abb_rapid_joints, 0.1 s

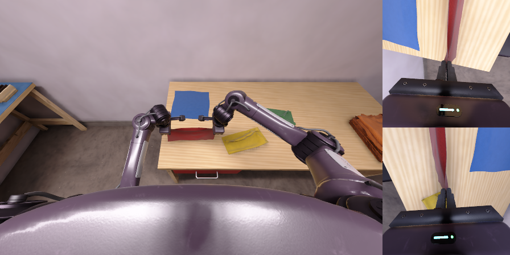R joints 48 34 -61 93 -81 -45 42, 503 -134 972, 26 0 -97, 97 2 26, 2. L joints 7 -1 -6 99 -52 -92 -32, 500 127 972, 26 0 -97, -97 -2 -26, 2. Torso joints 897. Base. Head 0 58. Camera 125 -1 1593, 53 0 -85, 0 -100 0
T_ROB_R: MoveAbsJ [47.6,33.8,-61.0,93.1,-80.9,-45.2,42.1], vmax, fine, tool0;
T_ROB_R: g_MoveTo 2.4;
T_ROB_L: MoveAbsJ [7.0,-0.8,-5.8,99.2,-51.8,-91.9,-31.7], vmax, fine, tool0;
T_ROB_L: g_MoveTo 2.3;
Set_torso [897.1];
Set_base [0.0,0.0,0.0];
Set_head [0.0,58.1];

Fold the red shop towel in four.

T_ROB_R: MoveAbsJ [47.5,33.8,-61.0,93.2,-80.8,-45.3,42.1], vmax, fine, tool0;
T_ROB_R: g_MoveTo 2.1;
T_ROB_L: MoveAbsJ [6.9,-0.7,-5.8,99.2,-51.8,-91.8,-31.6], vmax, fine, tool0;
T_ROB_L: g_MoveTo 1.1;
